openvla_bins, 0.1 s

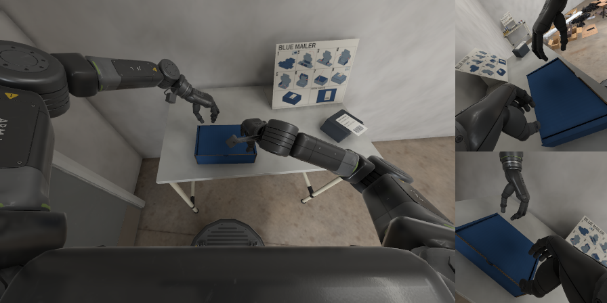R 68 -38 560, -7 43 90, -16 -90 41, 54, tips 15 12 124, 21 81 125, 4 81 125, -13 81 122, -27 83 109. L -86 -134 642, 6 62 79, -99 13 -3, 28, tips 14 -25 125, 21 -69 126, 4 -68 125, -13 -67 122, -28 -69 110. Base. Head 0 55. Camera 590, 0 -54 -84

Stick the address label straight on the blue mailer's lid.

142 125 126 138 127 129 144 128 128 128 128 128 128 128 128 128 128 128 128 128 128 128 119 134 121 129 121 136 81 128 128 128 128 128 128 128 128 128 128 128 128 128 128 128 128 128 128 128 128
